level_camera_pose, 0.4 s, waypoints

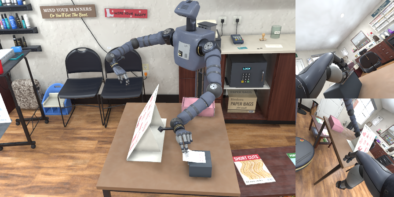R -243 913 1875, 10 98 -14, 63 -17 -76, 73, tips 15 3 125, 24 90 126, 6 91 125, -10 40 66, -22 39 59. L 129 929 1066, 14 53 -84, -9 85 52, 0, tips 15 -41 123, 23 -52 124, 6 -52 124, -10 -43 56, -22 -42 51. Base. Camera 1828, -3 49 87, 100 6 0
R439728719510598486563483424073t500500500i500500500m500500500r500500500l500500500 L532732516514553416491585552000t500500500i500500500m500500500r500500500l500500500 B500500500

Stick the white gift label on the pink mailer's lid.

R439728719510598486563483424072i500501500l500500499 L532730517514553416491585552000t501493497i499504499m500503498r500501500
